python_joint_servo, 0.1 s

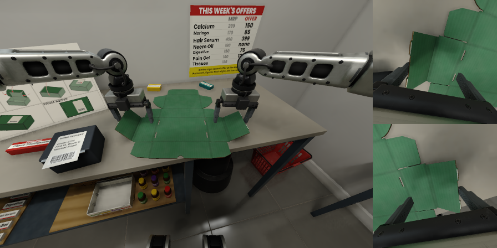R joints 102 37 -103 88 -79 83 -132, 496 -172 52, 0 4 -100, 2 -100 -4, 110. L joints 106 41 -109 91 -77 80 -132, 489 196 54, 0 -4 -100, 1 -100 4, 110. Torso joints 305. Base. Head 0 42. Camera 124 0 364, 74 0 -67, 0 -100 0
right.servo_j([1.777, 0.647, -1.799, 1.540, -1.379, 1.446, -2.297])
right.gripper.move(0.110)
left.servo_j([1.850, 0.709, -1.894, 1.589, -1.340, 1.402, -2.301])
left.gripper.move(0.110)
torso.move(0.305)
base.move(0.000, 0.000, 0.000)
head.move(0.002, 0.735)

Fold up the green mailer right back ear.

right.servo_j([1.791, 0.641, -1.783, 1.582, -1.361, 1.451, -2.248])
left.servo_j([1.864, 0.707, -1.879, 1.635, -1.325, 1.405, -2.252])
